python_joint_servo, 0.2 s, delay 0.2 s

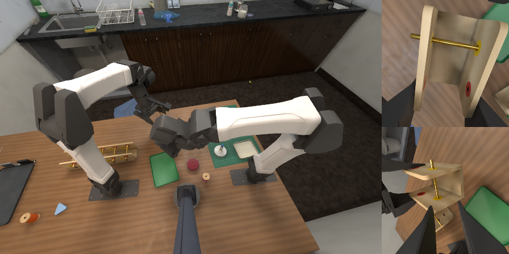R joints 82 -5 109 44 115 -67, 218 28 179, 49 41 -77, -45 -63 -63, 34. L joints 27 12 92 77 77 71, 300 91 131, -12 -19 -97, -71 70 -5, 60. Camera -88 -7 634, 57 -6 -82, -10 -100 0
right.servo_j([1.427, -0.083, 1.899, 0.768, 2.012, -1.169])
right.gripper.move(0.034)
left.servo_j([0.465, 0.208, 1.613, 1.342, 1.342, 1.246])
left.gripper.move(0.060)

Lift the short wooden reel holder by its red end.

right.servo_j([1.428, -0.083, 1.899, 0.755, 2.010, -1.203])
left.servo_j([0.465, 0.177, 1.642, 1.342, 1.324, 1.385])
left.gripper.move(0.050)
